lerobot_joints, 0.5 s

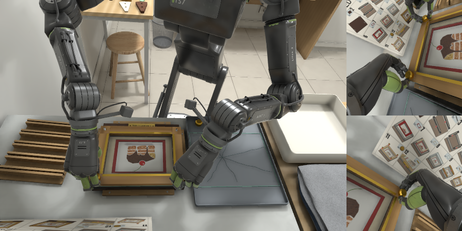R joints 73 21 -93 68 58 -44 35, 618 -50 856, -1 0 -100, 90 43 -1, 17, tips 14 31 124, 23 62 125, 7 64 125, -10 41 58, -21 40 53. L joints 27 28 -29 101 31 -72 11, 521 168 856, 1 1 -100, -93 38 -1, 12, tips 15 -36 123, 22 -68 126, 6 -57 123, -10 -41 58, -21 -40 53. Torso joints 457. Base. Camera 828 209 1452, -64 -20 -75, -39 92 9
{"right_j1.pos": 73.4, "right_j2.pos": 20.7, "right_j3.pos": -93.0, "right_j4.pos": 68.4, "right_j5.pos": 58.3, "right_j6.pos": -43.8, "right_j7.pos": 34.9, "right_grip.pos": 17, "right_thumb_x.pos": 13.8, "right_thumb_y.pos": 31.1, "right_thumb_z.pos": 123.7, "right_index_x.pos": 23.5, "right_index_y.pos": 61.8, "right_index_z.pos": 124.5, "right_middle_x.pos": 6.9, "right_middle_y.pos": 63.5, "right_middle_z.pos": 124.6, "right_ring_x.pos": -9.6, "right_ring_y.pos": 40.5, "right_ring_z.pos": 58.1, "right_little_x.pos": -21.2, "right_little_y.pos": 40.1, "right_little_z.pos": 52.7, "left_j1.pos": 26.7, "left_j2.pos": 28.4, "left_j3.pos": -29.5, "left_j4.pos": 101.1, "left_j5.pos": 31.1, "left_j6.pos": -72.5, "left_j7.pos": 10.7, "left_grip.pos": 12, "left_thumb_x.pos": 15.3, "left_thumb_y.pos": -35.8, "left_thumb_z.pos": 122.7, "left_index_x.pos": 21.7, "left_index_y.pos": -68.0, "left_index_z.pos": 125.8, "left_middle_x.pos": 6.0, "left_middle_y.pos": -57.3, "left_middle_z.pos": 122.7, "left_ring_x.pos": -9.6, "left_ring_y.pos": -40.9, "left_ring_z.pos": 57.6, "left_little_x.pos": -21.2, "left_little_y.pos": -40.0, "left_little_z.pos": 52.6, "t1.pos": 457.0, "forward.pos": 0.0, "left.pos": 0.0, "turn_left.pos": 0.0}

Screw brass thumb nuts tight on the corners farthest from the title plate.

{"right_j1.pos": 70.1, "right_j2.pos": 8.9, "right_j3.pos": -88.8, "right_j4.pos": 64.0, "right_j5.pos": 35.1, "right_j6.pos": -77.9, "right_j7.pos": 91.7, "right_grip.pos": 2, "right_thumb_x.pos": 17.9, "right_thumb_y.pos": 46.7, "right_thumb_z.pos": 118.8, "right_index_x.pos": 22.5, "right_index_y.pos": 57.1, "right_index_z.pos": 123.2, "right_middle_x.pos": 6.4, "right_middle_y.pos": 56.0, "right_middle_z.pos": 121.8, "right_ring_x.pos": -10.5, "right_ring_y.pos": 41.8, "right_ring_z.pos": 56.3, "right_little_x.pos": -21.0, "right_little_y.pos": 41.6, "right_little_z.pos": 51.1, "left_j1.pos": 40.7, "left_j2.pos": 31.1, "left_j3.pos": -36.6, "left_j4.pos": 80.6, "left_j5.pos": 73.8, "left_j6.pos": -76.2, "left_j7.pos": -51.1, "left_grip.pos": 0, "left_thumb_x.pos": 16.9, "left_thumb_y.pos": -46.5, "left_thumb_z.pos": 119.1, "left_index_x.pos": 22.4, "left_index_y.pos": -54.9, "left_index_z.pos": 122.9, "left_middle_x.pos": 6.0, "left_middle_y.pos": -56.9, "left_middle_z.pos": 122.5, "left_ring_x.pos": -10.0, "left_ring_y.pos": -43.1, "left_ring_z.pos": 55.6, "left_little_x.pos": -21.3, "left_little_y.pos": -41.4, "left_little_z.pos": 51.1, "t1.pos": 456.8, "forward.pos": 0.4, "left.pos": 0.1, "turn_left.pos": 0.0}
